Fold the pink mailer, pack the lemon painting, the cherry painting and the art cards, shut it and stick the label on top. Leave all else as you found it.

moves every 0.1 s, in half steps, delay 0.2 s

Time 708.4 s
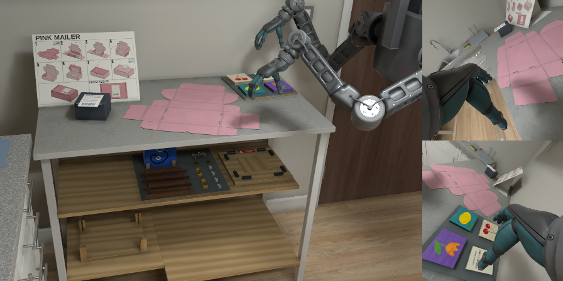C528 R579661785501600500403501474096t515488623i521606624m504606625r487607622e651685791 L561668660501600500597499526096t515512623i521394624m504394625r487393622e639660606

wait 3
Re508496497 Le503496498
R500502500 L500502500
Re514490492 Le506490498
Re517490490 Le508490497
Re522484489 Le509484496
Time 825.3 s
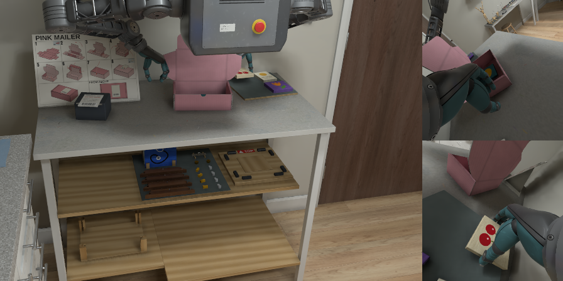C528 R546689785500600500409500458086t515495625i521595625m504596626r487597622e619601738 L453677710500600500401500490033t515477624i521429625m504430625r487429622e383598640

Rr500498500e498494501
hold
R520492497
R558476492
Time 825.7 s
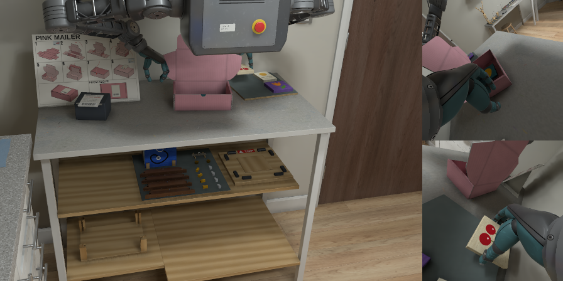C528 R546688786500600500409500458084t515496625i521595625m504596626r487596622e619601739 L453677710500600500401500490033t515477624i521429625m504430625r487429622e383598640

R584466475500502500500
R580468446500506500500e586464449
R554478418498510501500
R528488400498514501500t500517502i499488501r500498500
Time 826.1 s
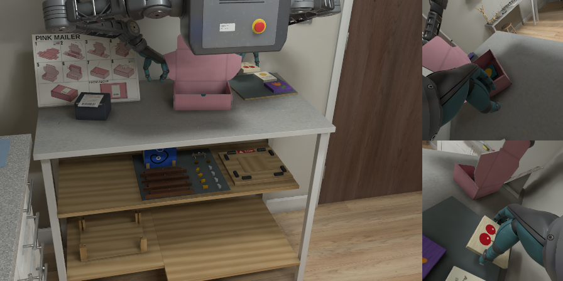C528 R557684782500600500409501458084t515496625i521595625m504596626r487596622e631596732 L453677710500600500401500490033t515477624i521429625m504430625r487429622e383598640

R511496390498514501500
R504498388500514500500
R506498386500514500500
R507498388498516501500
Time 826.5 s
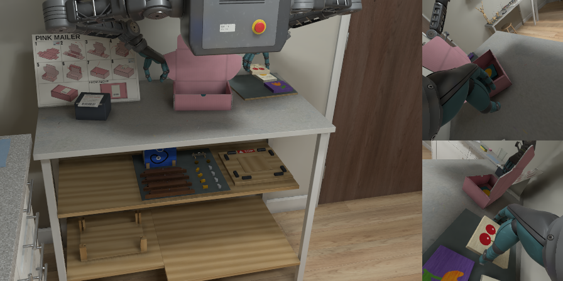C528 R563681762500600500406500467084t515496625i521595625m504596626r487596622e645592719 L453677710500600500401500490033t515477624i521429625m504430625r487429622e383598640

R504498388498516501500
R502496389500514500500t499516502r501497500
R479496401500514500500
R447496425498514501500
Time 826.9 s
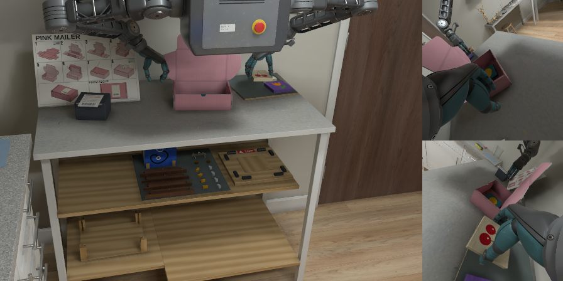C528 R564680740500600501403500477084t515496625i521595625m504595626r487596622e655589705 L453677710500600500401500490033t515477624i521429625m504430625r487429622e383598640

R414496454498514501500e478512544
R397496474499514498500
R390496486500512500500
R388498490
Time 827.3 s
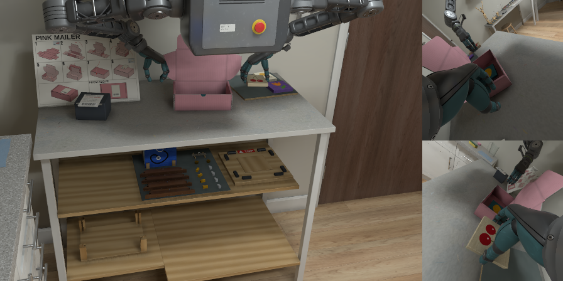C528 R553680726500600500401500487084t515496625i521595625m504595626r488595622e651591711 L453677709500600500401500490033t515477624i521429625m504430625r487429622e383598640

R388498490
R388498493500500500500
R390498492
R390498492e402538562
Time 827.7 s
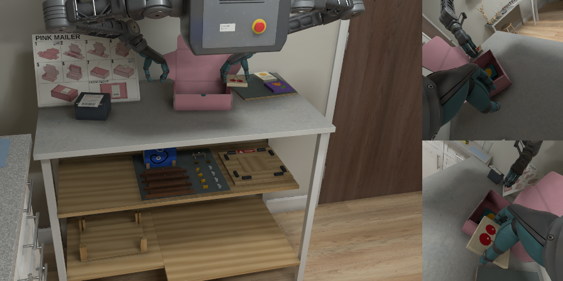C528 R530679724500600500400500491084t515496625i521595625m504595626r488595622e636599727 L453677710500600500401500490033t515477624i521429625m504430625r487429622e383598640

R395512493e404540551
R405534493e406546537
R432562493e427552516
R463580497t500515502i500488501r499497501e453548500
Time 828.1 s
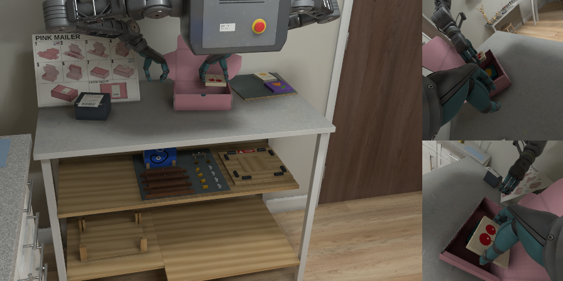C528 R509680722500600500400500491084t515496625i521595625m504595626r488595622e617608737 L453677710500600500401500490033t515477624i521429625m504430625r487429622e383598640

R490582500e476540491
R500568500
R501542502503500500500t500508502i500494501m500498500r500499500
Rt500501500i500501500m500501500r501500499
